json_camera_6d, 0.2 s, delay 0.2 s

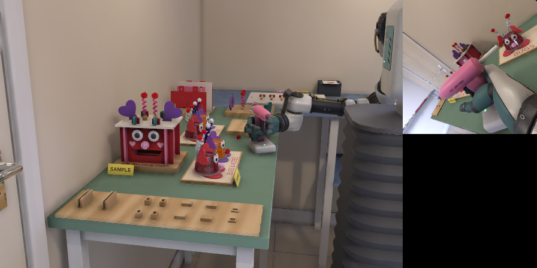R 171 -12 1374, -24 33 -91, -97 -9 22, 19, tips 12 4 125, 20 38 113, 5 37 104, -8 25 75, -17 26 84. Base. Camera 434, 0 -96 -27
{"arm": {"position": [0.171, -0.012, 1.374], "rotation": [0.012, -0.941, -0.338, -0.971, -0.092, 0.222], "gripper": 0.019, "thumb": [0.012, 0.004, 0.125], "index": [0.020, 0.038, 0.113], "middle": [0.005, 0.037, 0.104], "ring": [-0.008, 0.025, 0.075], "little": [-0.017, 0.026, 0.084]}, "base": [0.000, 0.000, 0.000]}

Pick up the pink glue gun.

{"arm": {"position": [0.171, -0.018, 1.371], "rotation": [0.009, -0.941, -0.338, -0.971, -0.089, 0.222], "gripper": 0.000, "thumb": [0.015, 0.021, 0.124], "index": [0.020, 0.034, 0.106], "middle": [0.005, 0.037, 0.103], "ring": [-0.008, 0.026, 0.071], "little": [-0.015, 0.030, 0.080]}, "base": [0.000, 0.000, 0.000]}
